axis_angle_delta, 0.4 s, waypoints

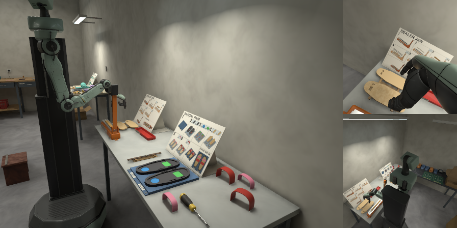R -76 490 188, -19 -1 -98, 0 100 -1, 58, tips 19 4 149, 19 109 150, 8 52 89, -13 48 80. Base. Camera 1810 -25 644, -85 47 -26, 48 88 1

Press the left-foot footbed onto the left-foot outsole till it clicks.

position: -0.9 1.0 -12.4; rotation: 0.03 -1.00 -0.03 11.2; gripper: 5.8; thumb: 0.1 0.1 0.0; middle: 0.0 0.0 0.0; ring: 0.0 0.0 -0.1
base: 0.0 0.0 0.0
